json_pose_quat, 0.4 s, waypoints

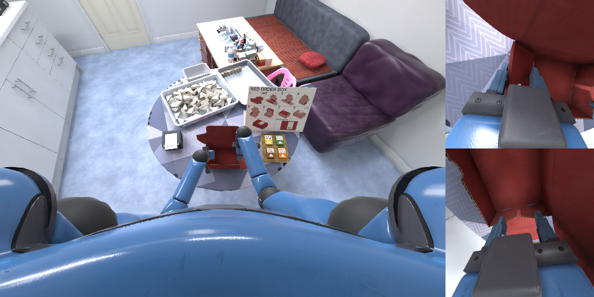R 494 -101 78, 1 0 -100, 100 -4 1, 62. L 507 87 56, 52 -9 -85, -2 -100 9, 49. Base. Head 0 62. Camera 92 0 897, 47 0 -88, 0 -100 0
{"right": {"position": [0.494, -0.101, 0.078], "rotation": [0.005, 0.720, 0.694, 0.002], "gripper": 0.062}, "left": {"position": [0.507, 0.087, 0.056], "rotation": [0.046, 0.962, 0.002, 0.270], "gripper": 0.049}, "base": [0.000, 0.000, 0.000], "head": [-0.001, 1.082]}

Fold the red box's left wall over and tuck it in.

{"right": {"position": [0.492, -0.102, 0.070], "rotation": [0.001, 0.720, 0.694, -0.002]}, "left": {"position": [0.509, 0.085, 0.049], "rotation": [0.003, 0.948, -0.006, 0.318], "gripper": 0.048}}
